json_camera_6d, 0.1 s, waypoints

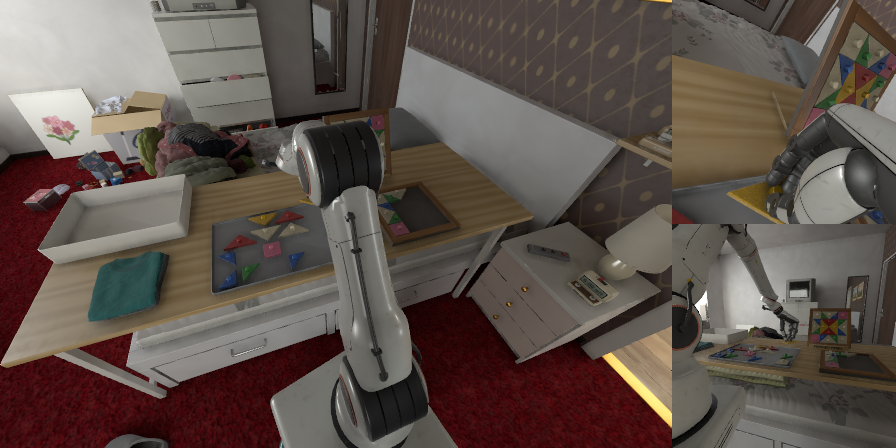R -85 -115 1000, 2 66 75, 37 -70 61, 6, tips 21 52 176, 34 78 178, 9 79 178, -14 59 84, -30 58 76. Base. Camera 728, 0 -69 -72
{"arm": {"position": [-0.085, -0.115, 1.000], "rotation": [-0.928, -0.267, 0.258, 0.371, -0.699, 0.611], "gripper": 0.006, "thumb": [0.021, 0.052, 0.176], "index": [0.034, 0.078, 0.178], "middle": [0.009, 0.079, 0.178], "ring": [-0.014, 0.059, 0.084], "little": [-0.030, 0.058, 0.076]}, "base": [0.000, 0.000, 0.000]}

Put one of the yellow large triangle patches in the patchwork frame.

{"arm": {"position": [-0.013, -0.116, 0.992], "rotation": [-0.997, -0.060, 0.046, 0.076, -0.745, 0.663], "gripper": 0.000, "thumb": [0.022, 0.055, 0.175], "index": [0.033, 0.076, 0.178], "middle": [0.009, 0.078, 0.178], "ring": [-0.014, 0.060, 0.085], "little": [-0.030, 0.057, 0.077]}, "base": [0.000, 0.000, 0.000]}
